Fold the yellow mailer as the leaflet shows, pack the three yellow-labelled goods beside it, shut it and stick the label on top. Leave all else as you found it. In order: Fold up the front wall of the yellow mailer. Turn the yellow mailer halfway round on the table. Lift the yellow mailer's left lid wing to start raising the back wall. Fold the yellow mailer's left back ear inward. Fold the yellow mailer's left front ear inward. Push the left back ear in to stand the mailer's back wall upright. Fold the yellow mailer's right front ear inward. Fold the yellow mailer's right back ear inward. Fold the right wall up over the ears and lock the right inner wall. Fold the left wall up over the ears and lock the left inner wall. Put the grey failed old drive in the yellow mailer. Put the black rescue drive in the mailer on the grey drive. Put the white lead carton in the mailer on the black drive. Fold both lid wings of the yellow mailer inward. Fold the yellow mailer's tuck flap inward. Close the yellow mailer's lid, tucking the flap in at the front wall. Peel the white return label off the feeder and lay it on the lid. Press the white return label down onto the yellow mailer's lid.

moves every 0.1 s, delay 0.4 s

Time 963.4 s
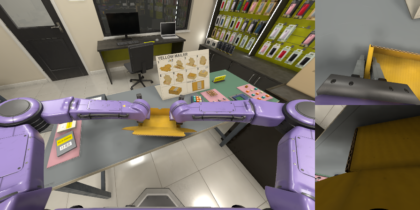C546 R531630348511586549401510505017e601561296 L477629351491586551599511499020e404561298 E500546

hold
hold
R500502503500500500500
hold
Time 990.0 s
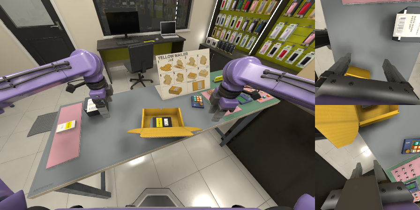C546 R564595324500600500504500600036e622547264 L441594335497600500480499598094e384546271 E500546

L418531496499493499500
L420532495499494500500
L431529496
L446523496
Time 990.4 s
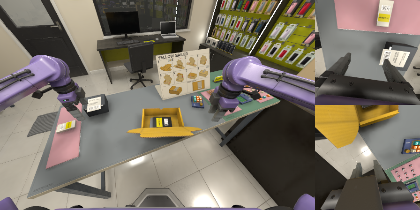C546 R564595324500600500504500600036e622546264 L407598333499600501468499595094e373558258 E500546

L468513498
L485506499
hold
hold
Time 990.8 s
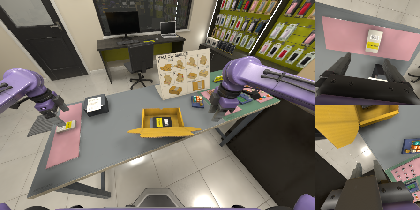C546 R564595324500600500504500600036e622546264 L379609331501600500461500592094e369567249 E500546

hold
L500512501500500500497
L501524503
L501535503
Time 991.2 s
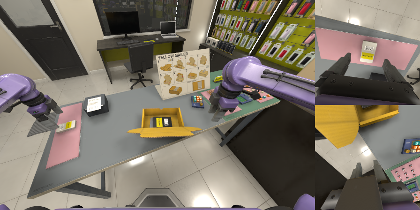C546 R564595324500600500504500600036e622546264 L371613331500600500461500592094e368569248 E500546

L500537502500500500497
L500534501
L500528500501500500497
L500516500
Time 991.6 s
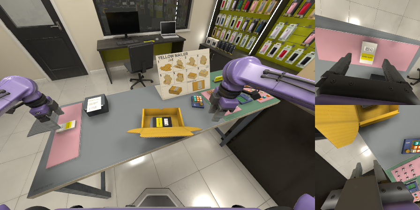C546 R564595324500600500504500600036e622546265 L371616331500600500460500592091e368569248 E500546

L500507499500500500497
hold
L500500500500500500497
hold
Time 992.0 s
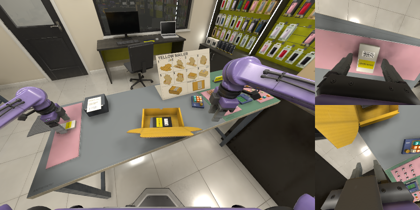C546 R564595324500600500504500600036e622546264 L371629332500600500461500592085e368571248 E500546

L500499500500500500497
hold
L501499500500500500497
hold
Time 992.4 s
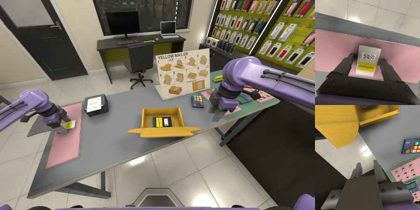C546 R564595324500600500504500600036e622546264 L371631332500600500461500592079e368571248 E500546

L500500500500500500497
hold
L500500500500500500497
hold
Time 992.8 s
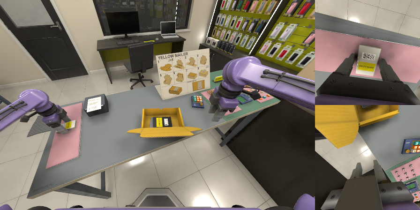C546 R564595324500600500504500600036e622546264 L371630332500600500460500592073e368571248 E500546

L500500500500500500497
hold
L500500500500500500497
hold
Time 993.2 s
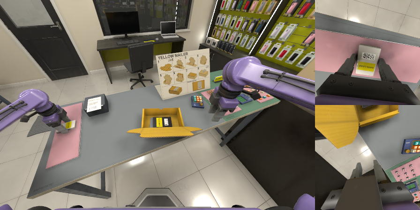C546 R564595324500600500504500600036e622546264 L371630332500600500460500592067e368571248 E500546

L500500500500500500497
hold
L500500500500500500497
hold
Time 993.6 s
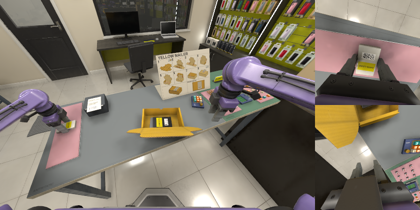C546 R564595324500600500504500600036e622546264 L371630332500600500460500592061e368571248 E500546

L500500500500500500497
hold
hold
hold
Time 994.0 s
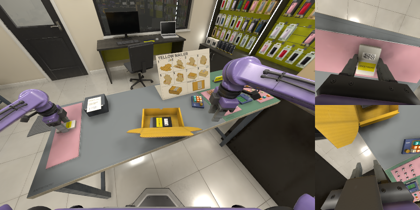C546 R564595324500600500504500600036e622546264 L371631332500600500460500592055e368571248 E500546

L501484499
L503466500
L513447501
L526440501
L543444502500502501500
L556453502500504501500e506481515
L566462502500506500500e508480519
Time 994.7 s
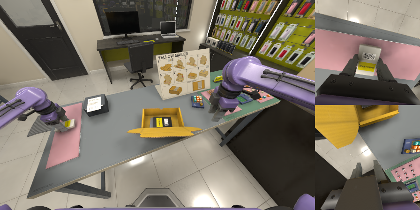C546 R564595324500600500504500600036e622546264 L371626332500600500460500592054e368571248 E500546

L570468503499508499500
L573473503499508499500
L574478503500508500500
L576483503500508500500
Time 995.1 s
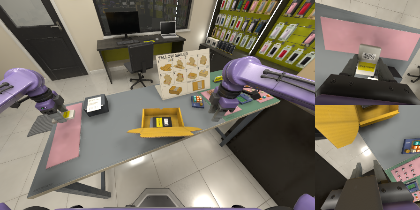C546 R564595324500600500504500600036e622546265 L384606333499600501462499593054e369565251 E500546

L577488503500508499500e525474532
L578494503500508499500e528477534
L578500503500508499500e532480536
L578506503500508499500e536481536
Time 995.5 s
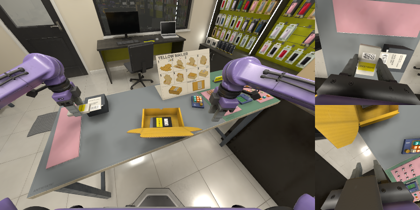C546 R564595324500600500504500600036e622546265 L407596334500600500470500595054e374556259 E500546

L577512503500508499500e539486537
L577517503500508499500e543491538
L576520503500508499500e546495537
L576521503500507499500e550498536
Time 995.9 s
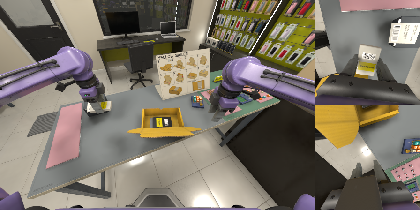C546 R564595324500600500504500600036e622546265 L434592335499600501480499598054e384546271 E500546

L576520503500505499500e554500533
L577518502e558502530
L576518502e560504525
L568525501e556510521
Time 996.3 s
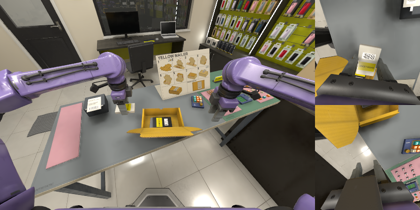C546 R564595324500600500504500600036e622546265 L461596336499600500490500599054e399542285 E500546

L556535500e547516518
L535544500e529521514
L516545500e513521511
L504537501
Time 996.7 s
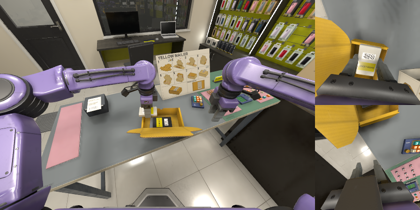C546 R564595324500600500504500600036e622546264 L492604337499600500495500600054e420542296 E500546

L500526500501501499511
L500514500
hold
hold
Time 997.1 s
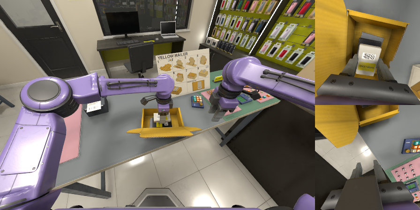C546 R563595324500600500504500600036e622546264 L507618337499600500495500600054e433548302 E500546

hold
L500500500
hold
hold
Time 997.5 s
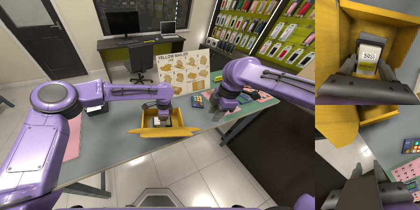C546 R564595324500600500504500600036e622546264 L507625338499600501496499600065e433551303 E500546

hold
R500489492 L500484500
R497479483501500500540 L499467500
R487472472505498501500e504496486 L497447499e495476489
R474475466509496500500e502495487 L492438496502500500511e491473486
R460484466511495500500 L480438493504500500500e479472482
R453492470511495500500 L466444490505500500500e466472478
